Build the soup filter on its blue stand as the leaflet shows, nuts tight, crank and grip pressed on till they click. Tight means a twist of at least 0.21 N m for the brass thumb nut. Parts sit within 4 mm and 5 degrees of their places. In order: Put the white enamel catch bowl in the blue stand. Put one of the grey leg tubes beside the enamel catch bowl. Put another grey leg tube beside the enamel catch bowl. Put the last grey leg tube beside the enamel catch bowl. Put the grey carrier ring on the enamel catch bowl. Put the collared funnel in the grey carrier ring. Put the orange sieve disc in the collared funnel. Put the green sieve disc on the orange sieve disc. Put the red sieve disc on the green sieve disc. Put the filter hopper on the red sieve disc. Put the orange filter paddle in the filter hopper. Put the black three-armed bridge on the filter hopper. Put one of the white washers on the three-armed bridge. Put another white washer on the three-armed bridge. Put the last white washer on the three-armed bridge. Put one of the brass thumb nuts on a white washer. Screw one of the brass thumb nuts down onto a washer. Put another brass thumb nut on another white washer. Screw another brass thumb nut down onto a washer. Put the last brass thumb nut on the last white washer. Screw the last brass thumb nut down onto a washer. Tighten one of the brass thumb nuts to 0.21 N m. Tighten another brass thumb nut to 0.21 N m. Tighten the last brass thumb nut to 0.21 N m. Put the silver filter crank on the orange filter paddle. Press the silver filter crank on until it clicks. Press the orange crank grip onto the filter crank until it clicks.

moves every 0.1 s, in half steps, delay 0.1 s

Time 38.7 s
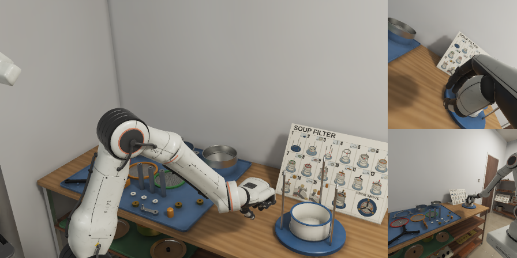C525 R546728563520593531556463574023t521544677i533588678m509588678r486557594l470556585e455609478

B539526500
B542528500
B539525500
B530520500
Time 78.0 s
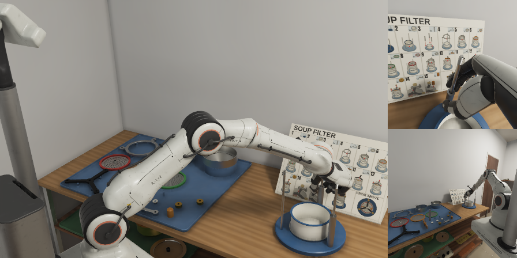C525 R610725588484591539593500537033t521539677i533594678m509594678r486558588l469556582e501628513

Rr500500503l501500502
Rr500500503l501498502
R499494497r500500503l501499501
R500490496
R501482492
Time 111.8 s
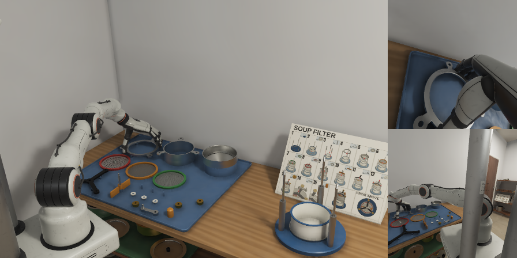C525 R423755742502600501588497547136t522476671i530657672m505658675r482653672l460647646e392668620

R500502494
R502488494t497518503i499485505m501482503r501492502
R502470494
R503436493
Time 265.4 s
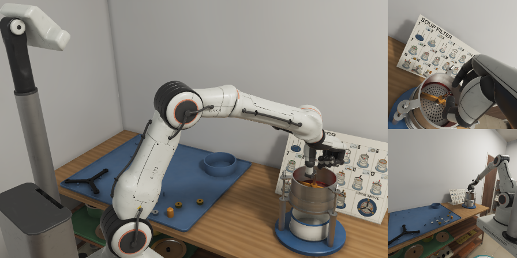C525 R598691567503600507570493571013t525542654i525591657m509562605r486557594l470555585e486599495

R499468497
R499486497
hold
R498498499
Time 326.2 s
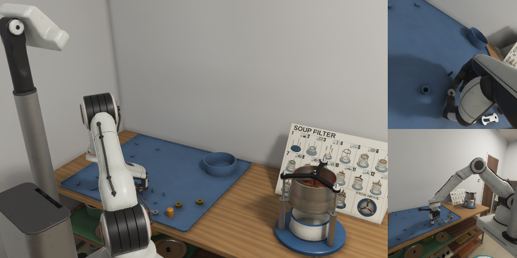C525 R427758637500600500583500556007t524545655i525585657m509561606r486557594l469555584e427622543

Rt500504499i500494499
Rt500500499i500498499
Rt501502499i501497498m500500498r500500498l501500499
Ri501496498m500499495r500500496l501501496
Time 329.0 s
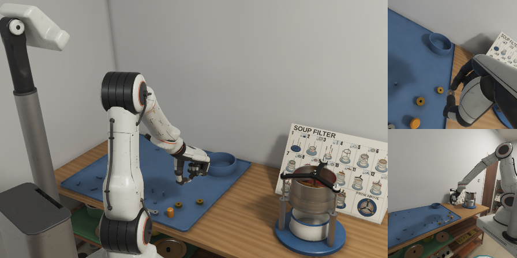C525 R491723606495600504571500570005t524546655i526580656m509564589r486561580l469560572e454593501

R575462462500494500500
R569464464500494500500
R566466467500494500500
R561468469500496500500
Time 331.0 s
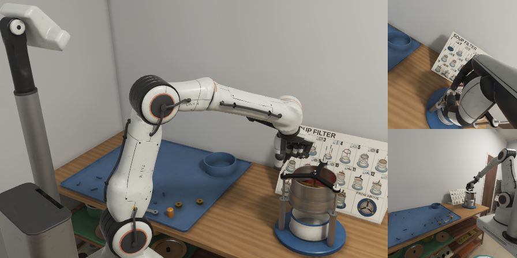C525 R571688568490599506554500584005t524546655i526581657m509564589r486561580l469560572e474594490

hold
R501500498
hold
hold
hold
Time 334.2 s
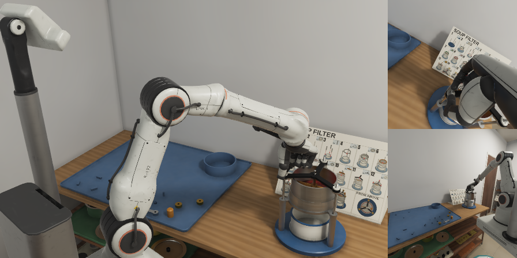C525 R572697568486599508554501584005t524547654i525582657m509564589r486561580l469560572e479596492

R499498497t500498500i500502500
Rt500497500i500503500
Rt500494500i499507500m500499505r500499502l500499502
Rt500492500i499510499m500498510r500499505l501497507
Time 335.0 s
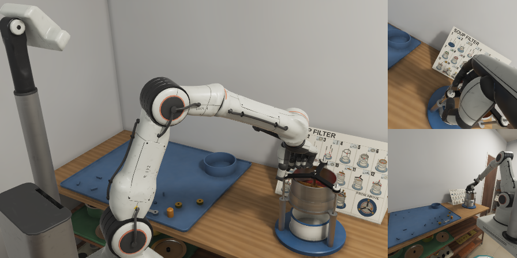C525 R572697568486599508554501584019t524538655i524594656m509562602r486558589l469556580e479596492

Rr500500503
Rm500500501r500499502l500500501
hold
R499496497
R499492497
R498486499
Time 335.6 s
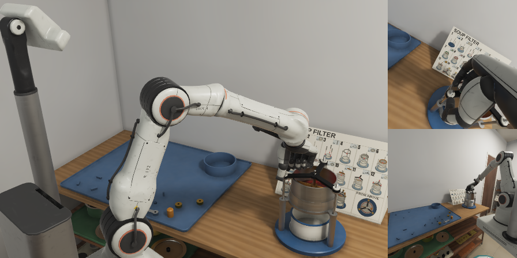C525 R572696568486599508554501584018t524539655i524594656m509561605r486557594l469556584e479596492

R498480499
R498474499
R499470497
R499474497
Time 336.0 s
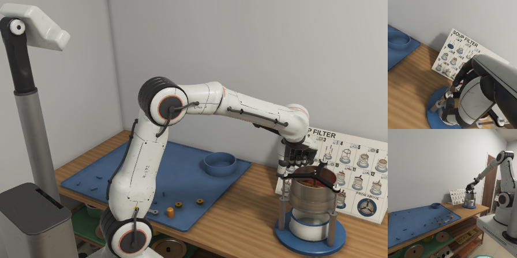C525 R572692568486599508554501584018t524539655i524594656m509561605r486557594l469556584e478595491

hold
hold
hold
R498498499
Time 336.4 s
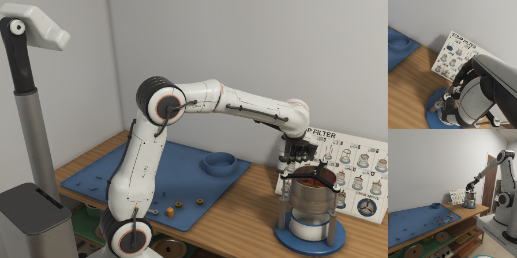C525 R572690568486599508554501584018t524539655i524594656m509561605r486557594l469556584e477595491

hold
Rt500496506i498506508
Rt500482517i497522519
Rt500462521i497541519
Rt501454513i500539510
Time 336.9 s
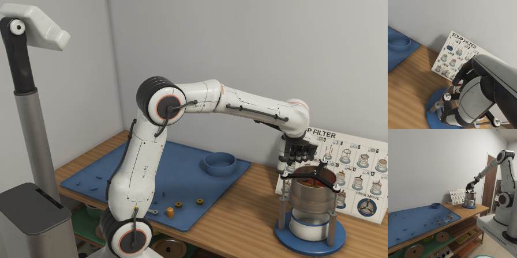C525 R572690568486599508554501584039t524526668i521612673m509561605r486557594l469556584e477595491

Rt498468503i501527500
hold
Rt497495499i500504499
Rt499497499
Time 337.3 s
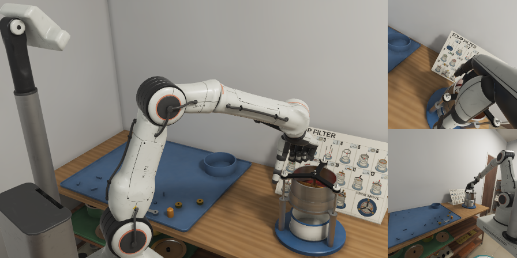C525 R572690568486599508554501584098t522486676i521648676m509561605r486557594l469556584e477595491

hold
R497500501t500503501i500498501
R489506515501504498500t500508502i500493502
R479516530499508497500t500513501i500489501
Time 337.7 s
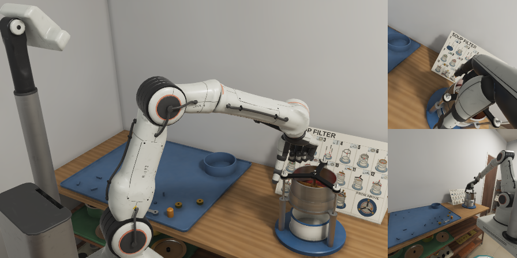C525 R572690569486599508554501584096t521486676i521646677m509561605r486557594l469556584e477595491

R466524551497510497500t500512500i500489500
R457532566497514497500t500510500i500489500
R454536574498516495500t500510500i500488500
R453536571498516495500t500512500i500487500
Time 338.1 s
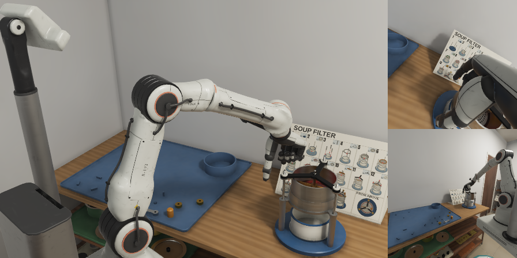C525 R564696581488599507562501579073t522502677i522631678m509561605r486557594l469556584e475595494

R445538568498516495500t500511500i500489500
R441538562498514495500t500510500i500488500
R439534552499514493500t500509500i500488500
R442530540498514495500t500509500i500488500
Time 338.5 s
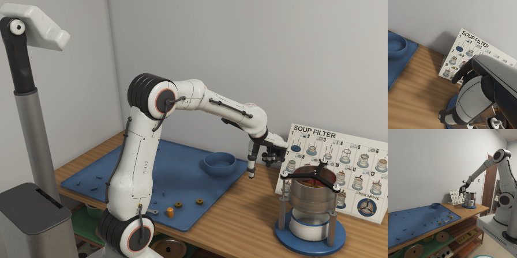C525 R551706597493600506571501570048t522517677i522612678m509561605r486557594l469556584e471595500

R440528533500514496500t500509500i500488500
R441528527499512497500t500509500i500494500
R439526522499512497500t500510500i500495500
R435526516497514497500t500500499i500498500
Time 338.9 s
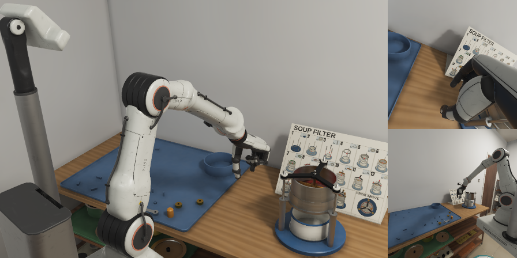C525 R538712603495600505578500563031t521529677i522601678m509561605r486557594l469556584e467595503

R430528512497514497500t500503499i500492499m500500498r500501498l501500499
R426530510497514497500t500503500i500498500m500500501r500501500l501500500
R422532510497516497500r500500501
R418538515496518498500t500504500l500500501
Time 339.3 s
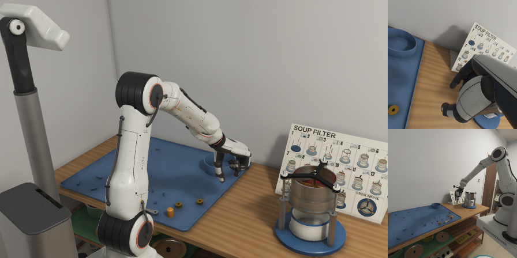C525 R522719606499600503584500554026t522532677i522598678m509561605r486557594l470556584e462595505

R421546517496514498500t500502500i500497500m500501499r500500499
R428552522496510498500i499500500m500501500r499500500
R438558524498508499500r499500500
R448558526500506500500r500500501
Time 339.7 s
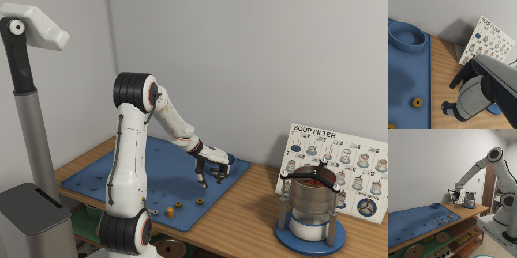C525 R506731611500600501589499546024t522534677i521598678m509562605r485557594l470556585e459598515

R460550522499504502500
R469540517499502502500
R477530512500502500500
R486518507
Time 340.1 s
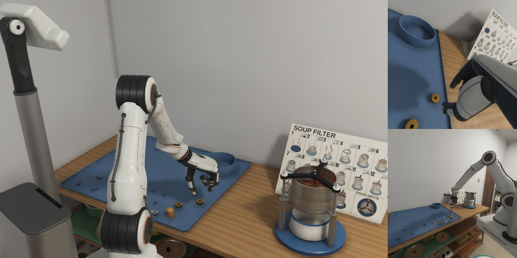C525 R499740615500600500590500543025t522534677i521599678m509562605r486557594l470556585e458603524

R493506501
R499500497
hold
hold
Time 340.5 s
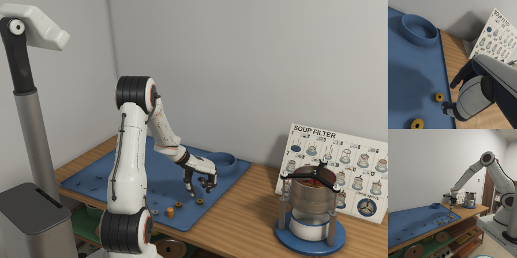C525 R498741616500600500590500543025t522534677i521599678m509562605r486557594l470556585e457603525

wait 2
R502498496
hold
R502498496
hold
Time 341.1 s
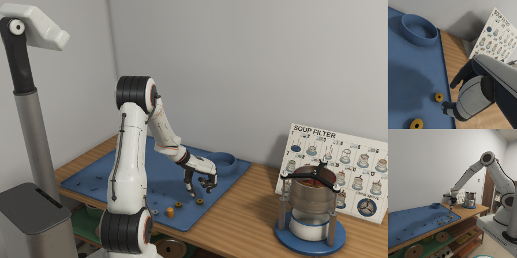C525 R499742616500600500590500543025t522534677i521599678m509562605r486557594l470556585e458603525

hold
R498508504
R494520508
R493534510
R496538509
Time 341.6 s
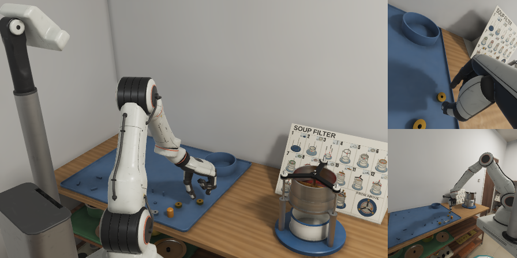C525 R498746617500600500590500543025t522534677i521599678m509562605r486557594l470556585e458606529

R498536504
R499530497
R499518497
R499512497
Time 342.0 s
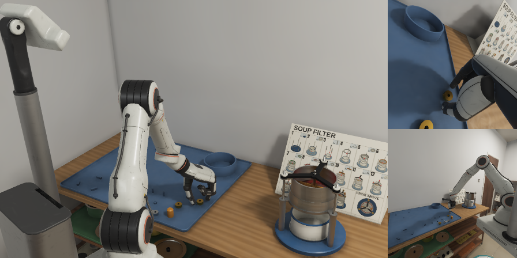C525 R497753618500600500590500543025t522534677i521599678m509562605r486557594l470556585e458609533

R501504498
hold
hold
R499500497
R499498497t499501500
Ri500499500
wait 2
Rt500505500i500494500
hold
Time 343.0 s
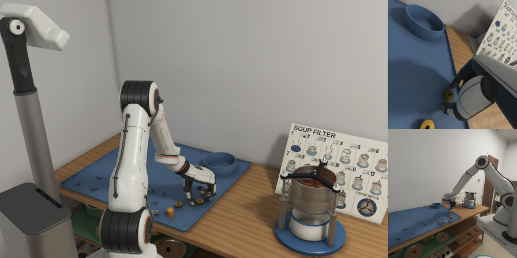C525 R497753618500600500590500543024t521535677i521598678m509562605r486557594l470556585e458609534

Rt500505500i500493500
Rt500504500i500493500
Rt500504500i501493500
Rt500499500i501492499
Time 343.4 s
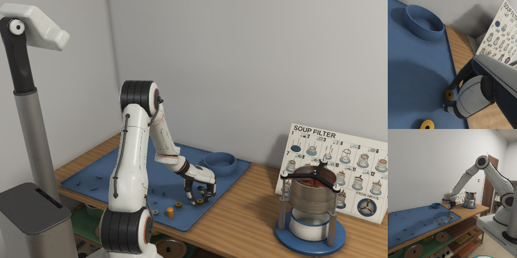C525 R497753618500600500590500543015t521541677i521592679m509562605r486557594l470556585e458609534

Ri501491499
Rt500501500i500496499
Rt501507499i501494498m500500498r500500498l501500499
Rt501512497i502490496m500499495r500500496l501500496
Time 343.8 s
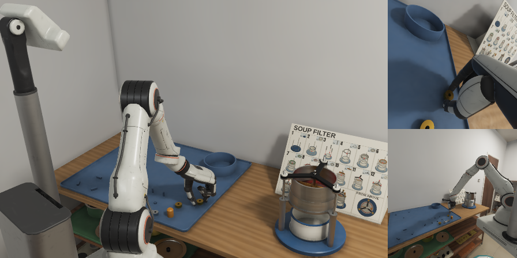C525 R497753618500600500590500543013t521540677i522586678m509562605r486557594l470556585e458609534

Rt501514496i502488496r500500496
Rm500500495r500500496l501501496
Rm500500495r500500496l501501496
Rr500501496
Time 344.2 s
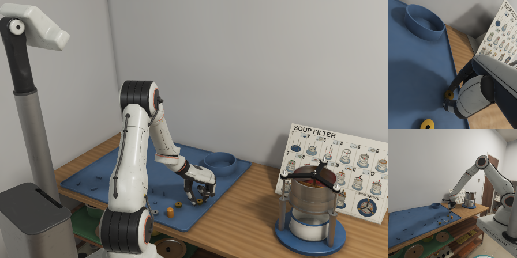C525 R497753618500600500590500543010t521542676i522585678m509562600r486557590l470556581e458609534

Rm500500496r500501496l500501497
Rm500500496r500501496l500501497
hold
R501494498t502513497m500500496r500501496l500501497
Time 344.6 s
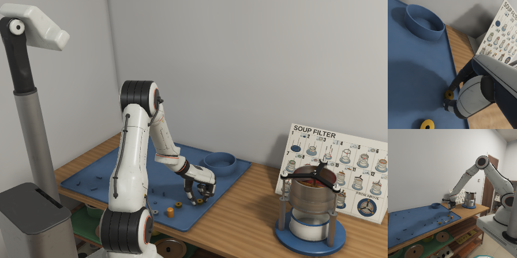C525 R497753618500600500590500543010t521542676i522585678m510562594r486558584l470558576e458609534

R502490496
R504482495m500501497r499502498l500501498
R505472493
R517460485m499502498r499502499
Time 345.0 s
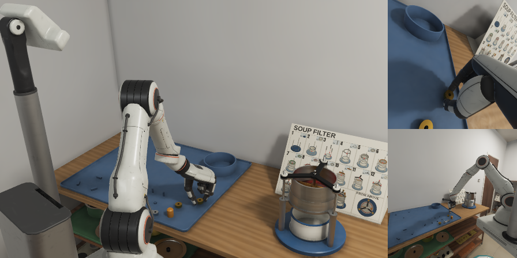C525 R498751618500600500590500543011t521542676i522585678m510563590r486559580l469559573e458608531

R538448472500496500500
R558434461499494502500
R570422452499494502500
R574416449500492500500
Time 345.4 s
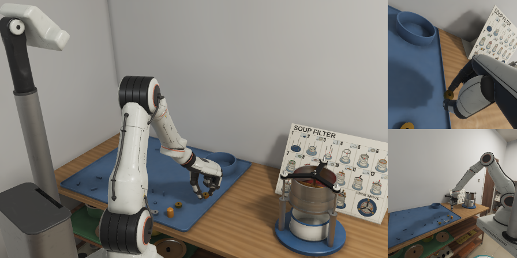C525 R507739612500600500589500546011t521542676i522585678m509564589r485561580l469559573e461600519

R575416447500492500500
R574418449500494500500
R574418449498494499500
R574416449498494499500
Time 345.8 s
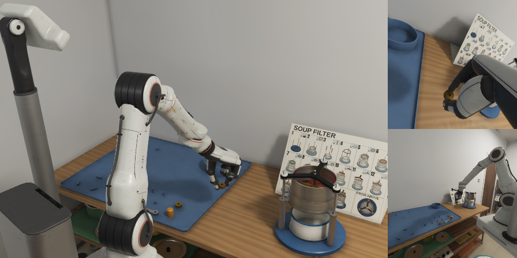C525 R522723602500600501586500551011t521542676i522585678m509564589r485561580l469559573e462595506

R574414449500492500500
R574416449498492499500
R575416447498492499500
R574418449497492501500
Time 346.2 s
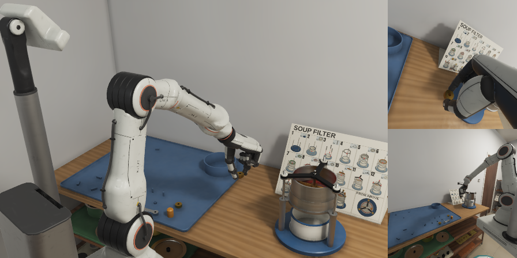C525 R540703590500600501583500556011t521542676i522585678m509564589r485561580l469559573e460591492

R576418448497492501500
R580426445500490500500
R585436443500490500500
R589450438498490499500
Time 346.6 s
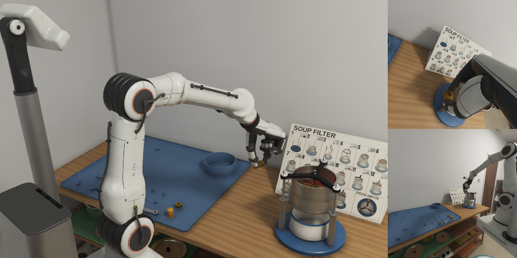C525 R555687580500600501580500561011t521542676i522585678m509564589r485561580l469559573e460591488

R596464436498492499500
R600480434500494500500
R600494432501494498500
R595504434501494498500
